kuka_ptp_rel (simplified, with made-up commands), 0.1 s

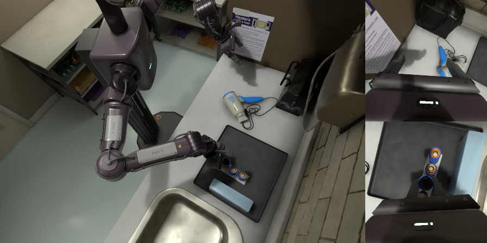R joints 52 87 -65 113 -52 -23 -62, 494 -415 980, 49 -9 -87, -17 -98 0, 35. L joints 117 34 -105 115 -72 -19 -14, 553 88 1151, 64 -4 -77, -6 -100 0, 110. Torso joints 801. Base. Camera 428 -661 1907, -15 44 -89, 99 8 -12

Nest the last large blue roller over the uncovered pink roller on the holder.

R: PTP_REL {A1 -1.01, A2 -0.54, A3 -0.69, A4 -0.68, A5 1.80, A6 -0.54, A7 -0.82}
R: GRIP(31.6)
